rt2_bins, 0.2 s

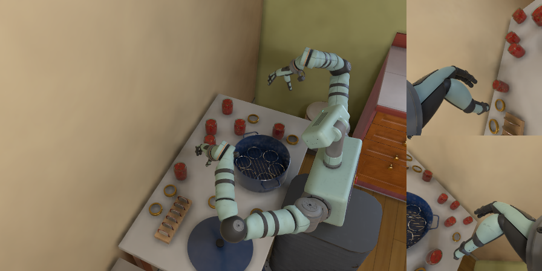R 368 -289 1259, 0 0 -100, 100 0 0, 81, tips 13 -10 103, 18 89 104, 3 90 105. L 548 151 1138, 24 11 -96, -83 54 -15, 50, tips 13 -8 105, 18 -71 106, 4 -71 105. Base. Camera 105 937 2345, 32 -57 -76, -90 -44 -4

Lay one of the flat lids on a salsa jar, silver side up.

0 128 128 128 128 128 128 0 128 128 128 128 128 128 128 128 128 125 153 98 143 116 78 167 128 122 128 128 133 128 128 134 128 128 128 128
